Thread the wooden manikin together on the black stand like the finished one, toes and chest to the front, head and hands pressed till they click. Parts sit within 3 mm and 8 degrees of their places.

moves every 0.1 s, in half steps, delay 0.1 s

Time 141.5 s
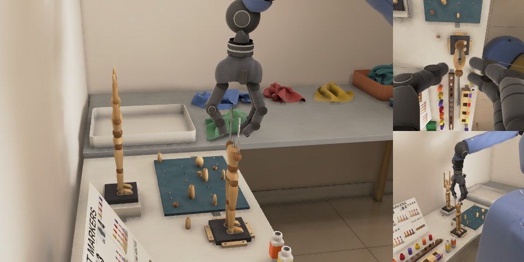C523 R526598499499600501599501514030t500473677i515525678m485526679e590482584

R491416530502504499500t500506500i500494500m500494500e540468509
R488444547502506499500t500503499i500497499m500497499e532484519
R484484566500508500500t500506498i500495499m500495499e522504536
R483514582500510500500t500502499i500498499m500498499e515518548
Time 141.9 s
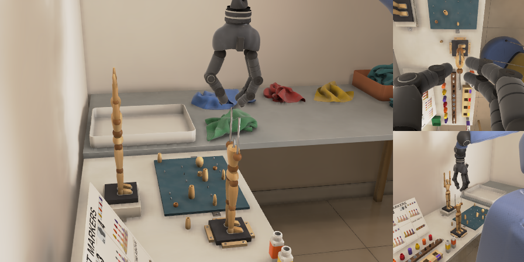C523 R524586509499600501599501510019t500479676i515520678m485519678e598478589

R481540586500510500500t500504499i500497499m500497499e504532553
R480556584500510500500t500499500i500500501m500499500e499540552
R482564577500510500500t500502500i500498500m500498500
R484570576502508499500t500498501i500501501m500502501
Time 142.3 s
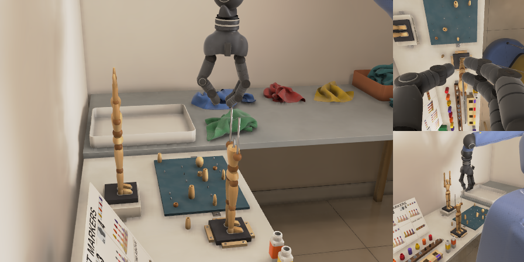C523 R519598528500600500600500503015t500481676i515519678m485517677e599486600

R483572572503508501500
R484576569501508502500e492550544
R486578568500508500500m500501500e494550545
R486580568500508500500e495550542
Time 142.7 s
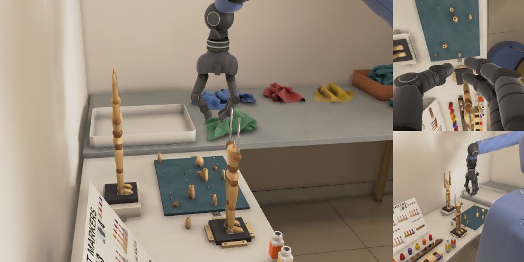C523 R516614543500600500600500497017t500480676i515519678m485519678e597496610

R486580565501508502500e493552539
R486580565501508502500e493554539
R486580561501508502500e489556534
R486584561501508502500e491562537
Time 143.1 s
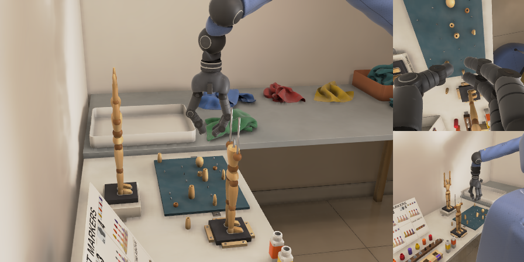C523 R512633558501600500600499491017t500480676i515519678m485519678e596507617

R487584559501508502500e491586547
R487584559500506500500e491590547
R489584558500506500500e491572533
R489578548501506502500
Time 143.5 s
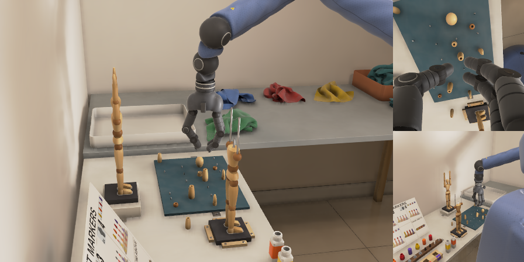C523 R509652571501600500599499486017t500480676i515519678m485519678e594523625

R494566533e494560523
R496556519501502502500e495566525
R500546510e492558517
R501538502e494536509
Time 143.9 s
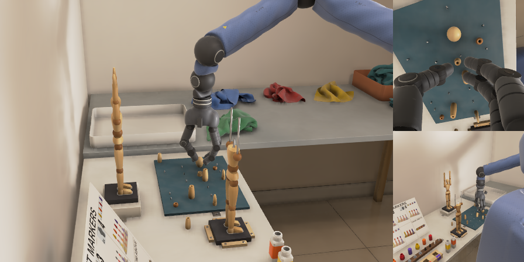C523 R508665577501600500599499484017t500480676i515519678m485519678e592535630

R501520497
hold
hold
hold
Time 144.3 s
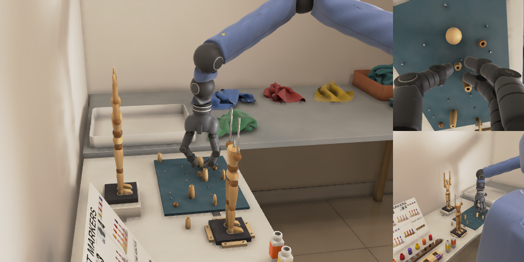C523 R508668577500600500599500484017t500480676i515519678m485519678e592536630

hold
hold
R500514500498502501500
R500530500
R501532502
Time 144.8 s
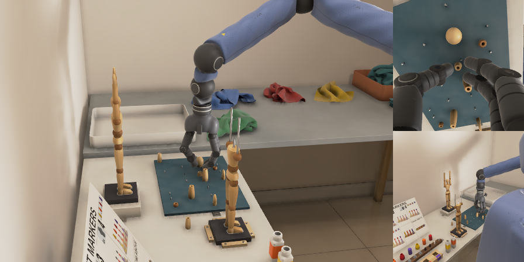C523 R508671577500600500599500483017t500480676i515519678m485519678e591539630

R500522500501500502500
R501510497
hold
Rt500504500i500496500m500496500
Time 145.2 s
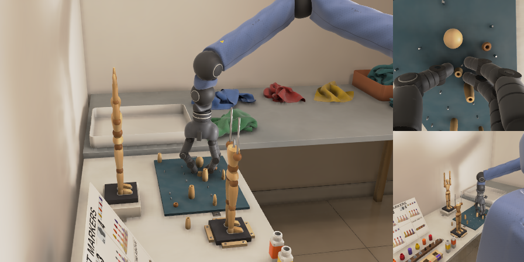C523 R508675578500600500599500483017t500480676i515519678m485519678e591541630

hold
Rt500505500i500496500m500496500
Rt500505500i500496500m500496500
Ri500496500m500496500
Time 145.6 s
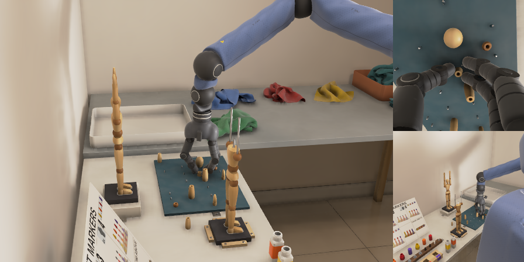C523 R508675577500600500599500483010t500483676i515515678m485515678e591541630

Rt500505500i500496500m500496500
Rt500499500i500496500m500501500
Rt500502499i500499500m500498499
Rt500505498i500498499m500496499
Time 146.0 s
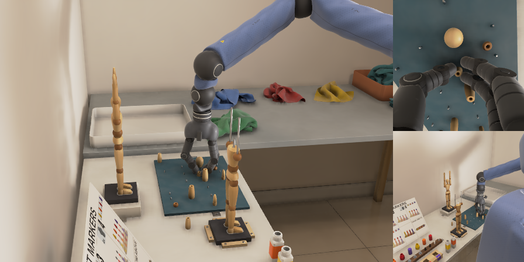C523 R508675577499600500599501483006t500485677i515512678m485514678e591541630

Rm500496499
Rm500496499
Ri500498499
hold
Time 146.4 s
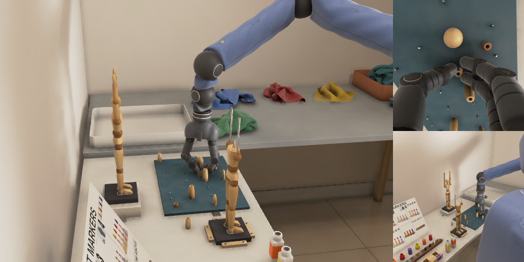C523 R508675577500600500599500483004t500486676i515511677m485514678e591541630

hold
R502492499
R502480499
R502464496m500494498
R503448493
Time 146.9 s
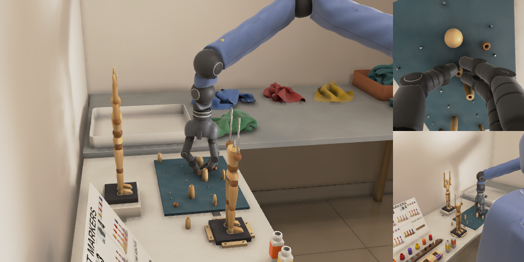C523 R508671577500600500599500483003t500487676i515510677m485515678e592539631

R506432481e507464493
R511420466e507456488
R513410452e504454485
R513406445e502454482
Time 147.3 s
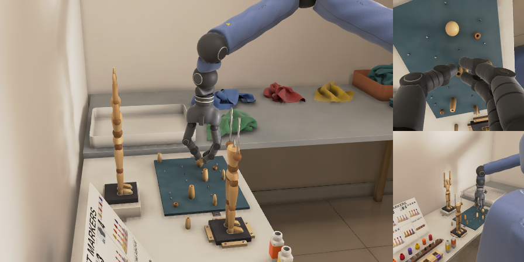C523 R510655571499600500599501483003t500487676i515510677m485514678e594529629

R515408444e500454478
R514408439e501452477
R514410439
R515410437e500450471
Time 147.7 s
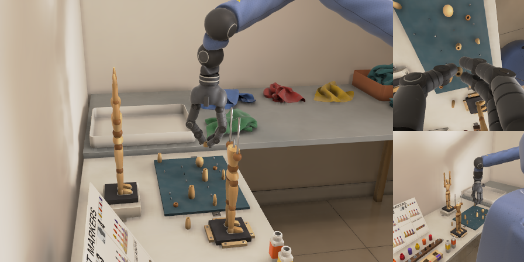C523 R513635559499600500598501483003t500487676i515510677m485514678e595518624

R517412436e504426456
R518412434e507424454
R519412432e506440459
R517416433e503450462
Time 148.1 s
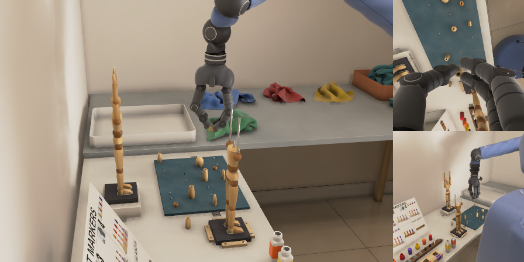C523 R516617545499600500598501483003t500487676i515510677m485514678e597502615

R516418431e510430447
R518418427e513428445
R522420425e509446453
R520422423e502460457
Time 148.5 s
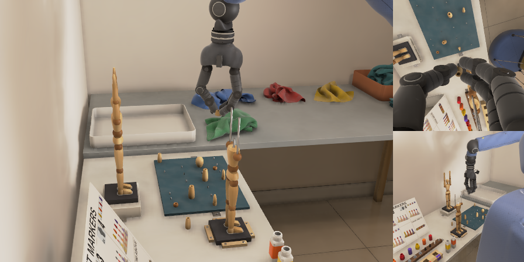C523 R520599530499600500598501483003t500487676i515510677m485514678e599488603

R519428422e500464457
R521434418e506452445
R522448415e509446436
R520468416e499464445
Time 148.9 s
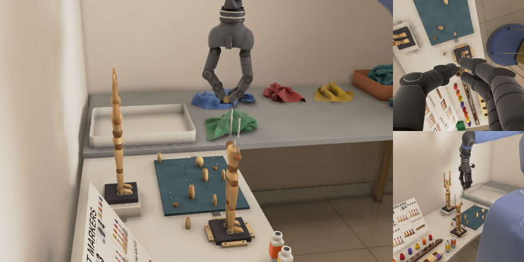C523 R524585512499600500598501483003t500487676i515510677m485514678e601477590

R516502431e480496467
R513534448e468516485
R507564468e461532500
R505578482e460542508
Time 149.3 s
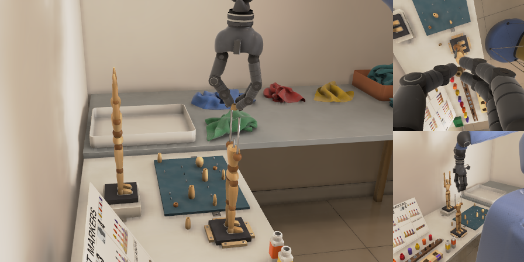C523 R526592501499600500598501483003t500487676i515510677m485514678e595478584

R502568492e469538511
R502548496
R502522496
hold
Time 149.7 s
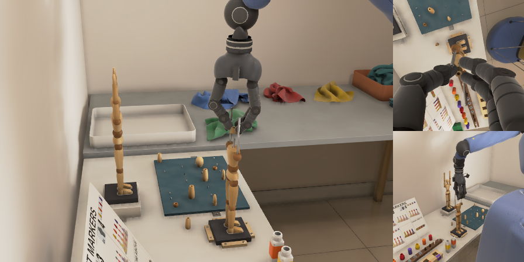C523 R526603500500600500598500483003t500487676i515510677m485514678e590483585

hold
hold
R503508498
R503516498
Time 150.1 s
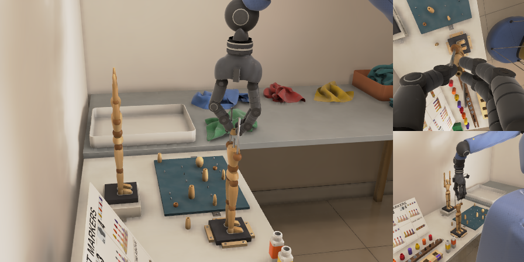C523 R527604500499600500598501483003t500487676i515510677m485514678e590484586

R503518498
R502514496
R502516496
R502522499
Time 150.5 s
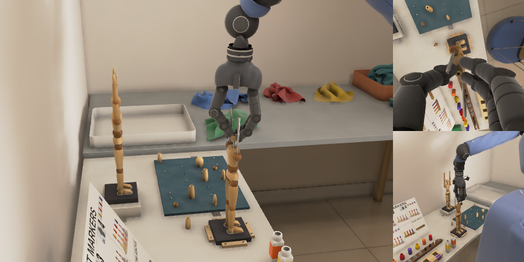C523 R527608500499600500599501483003t500487676i515510677m485514678e588486586

R502522499
R501518497
R501508497
Rt500502499m500495498
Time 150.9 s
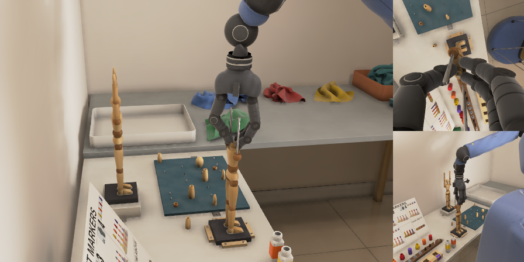C523 R527612500500600500599500483003t500487676i515510677m485514678e586489586

Rt500501500m500498500
Rt500499500i500501500m500501500
Rt500498500i500503500m500503500
Rt500497500i500504500m500504500
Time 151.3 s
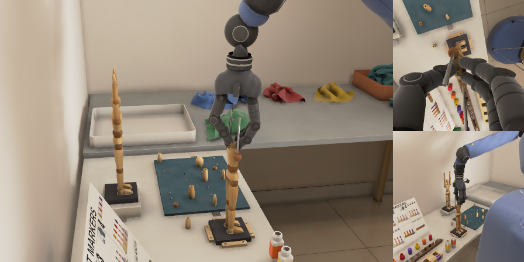C523 R527612500499600500599500483006t500485677i515511677m485515678e586489586

Rt500496500i500505500m500505500
R502498496t500496500i500505501m500503500
Rt500497500i500505501
Rt500498500
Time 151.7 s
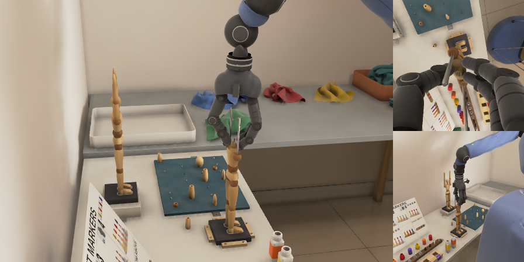C523 R527612500499600500599501483015t500481677i515516677m485519678e586489586

hold
hold
hold
R502478499
R502452499e522476500
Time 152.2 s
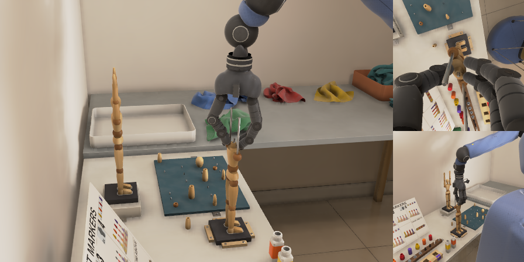C523 R527611500499600500599500483017t500480677i515518678m485519678e586488586

R502424499e535460498
R502408503t500496500i500505501m500504500e540458499
R499406520t500493500i500508501m500507500e543462507
R491418537i500507500e543468514
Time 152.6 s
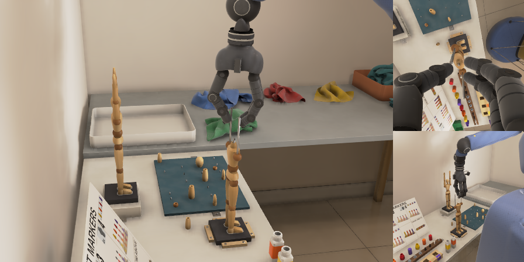C523 R527593502499600500598501483023t500477677i515522678m485522678e596479586

R487448559e537484526
R483478579e530500537
R480512591e521516549
R481534593e512526550
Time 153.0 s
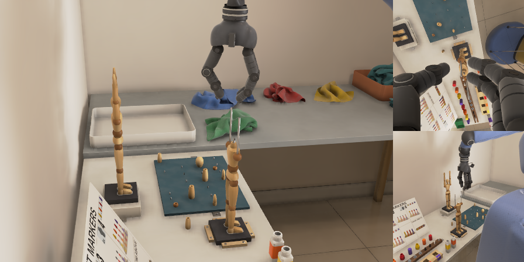C523 R523588519499600499598500483031t500473677i515526678m485526678e603478594

R480548588e505534550
R482556584e502538549
R483564582e498540547
R483566582e497542546
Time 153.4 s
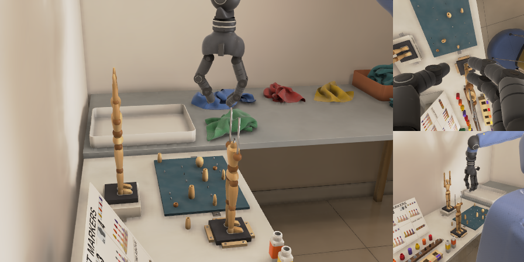C523 R519600538500600499599500483031t500473677i515526678m485526678e604485605

R483568579501498502500e496544544
R484572576e495546539
R485574573e492552542
R485574571e487576555
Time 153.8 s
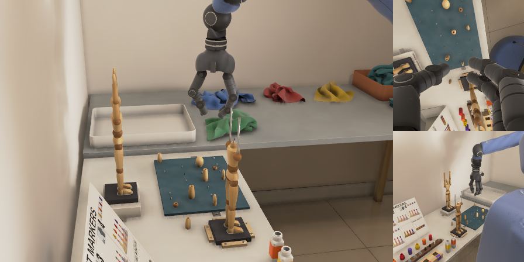C523 R515616556500600499599500484031t500473677i515526678m485526678e603495614

R483576572e487580555
R485578573e489566541
R486578568e491558533
R486578565e490580543
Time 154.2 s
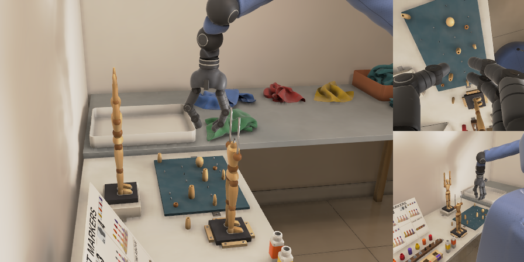C523 R511634572500600499599500484031t500473677i515526678m485526678e601509624

R488582564e490584543
R486586565e492576534
R487580555e491582533
R489576548e494578531
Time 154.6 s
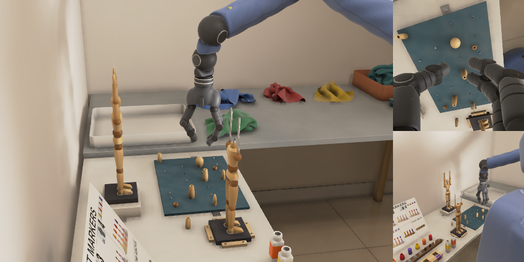C523 R508653586500600499599500484031t500473677i515526678m485526678e599526632

R492562534e492556517
R498542518
R499518506
hold
